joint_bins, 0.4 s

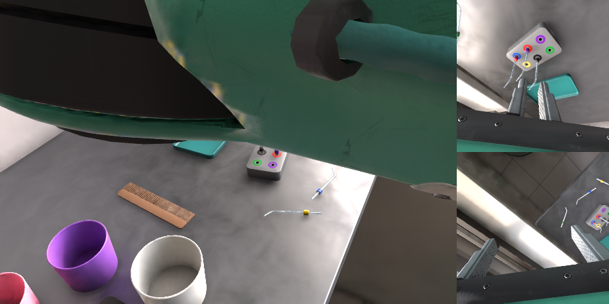R joints 110 10 -90 82 109 -96 73, 577 44 381, 0 0 -100, 0 100 0, 110. L joints 104 51 -123 96 76 -49 52, 695 341 134, 43 -1 -90, 1 100 0, 17. Torso joints 699. Camera 208 569 479, 76 -22 -62, -35 -93 -10

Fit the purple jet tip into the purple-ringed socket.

128 128 128 128 128 128 128 255 127 100 128 127 110 83 248 40 129
